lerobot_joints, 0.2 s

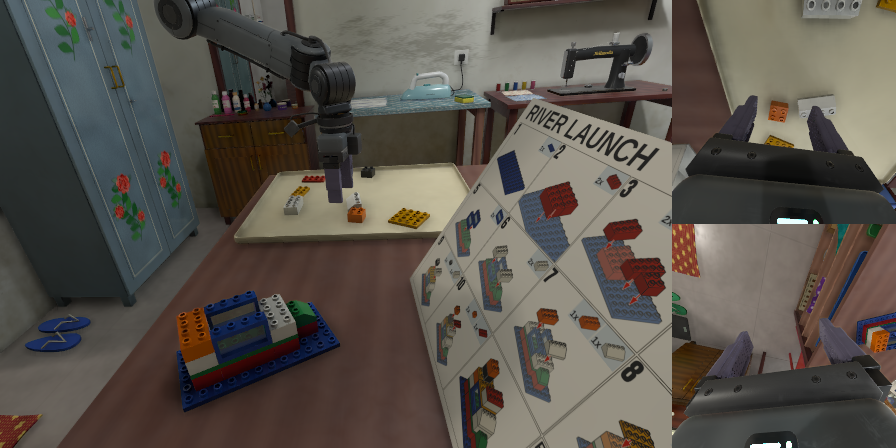R joints -22 4 -15 119 -15 -97 31, 280 -146 212, 0 0 -100, 0 100 0, 94. L joints -29 -12 45 99 -33 -67 39, 129 412 70, 0 0 -100, -79 61 0, 71. Torso joints 663. Base. Camera 809 172 351, -85 28 -45, 35 93 -9
{"right_j1.pos": -22.2, "right_j2.pos": 4.5, "right_j3.pos": -15.4, "right_j4.pos": 119.0, "right_j5.pos": -15.4, "right_j6.pos": -96.6, "right_j7.pos": 31.3, "right_grip.pos": 100, "left_j1.pos": -29.1, "left_j2.pos": -12.1, "left_j3.pos": 44.7, "left_j4.pos": 99.4, "left_j5.pos": -33.1, "left_j6.pos": -66.9, "left_j7.pos": 38.7, "left_grip.pos": 76, "t1.pos": 663.1, "forward.pos": 0.0, "left.pos": 0.0, "turn_left.pos": 0.0}

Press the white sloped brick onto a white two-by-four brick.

{"right_j1.pos": -22.2, "right_j2.pos": 4.5, "right_j3.pos": -15.4, "right_j4.pos": 118.9, "right_j5.pos": -15.4, "right_j6.pos": -96.6, "right_j7.pos": 31.3, "right_grip.pos": 100, "left_j1.pos": -28.2, "left_j2.pos": -12.0, "left_j3.pos": 49.9, "left_j4.pos": 96.9, "left_j5.pos": -36.2, "left_j6.pos": -65.4, "left_j7.pos": 45.6, "left_grip.pos": 76, "t1.pos": 663.2, "forward.pos": 0.1, "left.pos": 0.0, "turn_left.pos": 0.0}
